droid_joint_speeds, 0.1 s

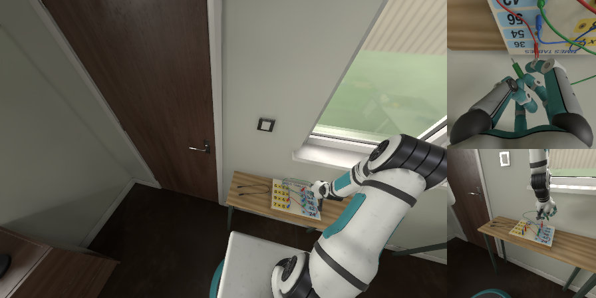R joints 27 46 118 -26 -17 -32, 579 -234 171, 53 -13 -84, 75 54 38, 15, tips 0 28 100, 24 -8 146, 8 5 144, -9 5 144, -23 -8 146. Torso joints 871. Base. Camera 19 206 1016, 65 17 -74, 25 -97 0

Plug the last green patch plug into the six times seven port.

[-0.17, 0.02, 0.18, 0.48, -0.45, 0.35, 1.00, 0.000, 0.000, 0.000, 0.000, 0.000, 0.000, 0.000, 0.000, 0.000, 0.000, 0.000, 0.000, 0.000, 0.000, 0.000, 0.000, 0.000, 0.000, 0.00]
